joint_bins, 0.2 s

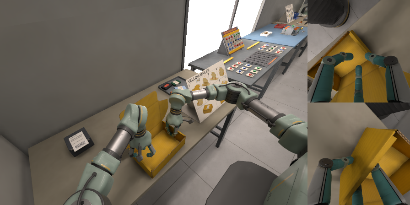R joints 89 29 -91 85 -109 95 114, 545 -102 42, -7 23 -97, -2 97 23, 7, tips 0 -22 142, 3 -4 147, -6 -3 147. L joints 97 27 -86 92 -124 119 107, 521 117 133, -1 -1 -100, 14 99 -1, 33, tips 0 26 145, 21 -12 145, -21 -12 145. Torso joints 267. Base. Camera 215 281 703, 60 -48 -64, -67 -74 -6

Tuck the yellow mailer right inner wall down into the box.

127 129 129 131 127 125 130 71 128 128 128 128 128 128 128 128 128 132 120 126 141 124 125 122 54 128 128 129 129 128 129 127 127 129 128 128 128 128
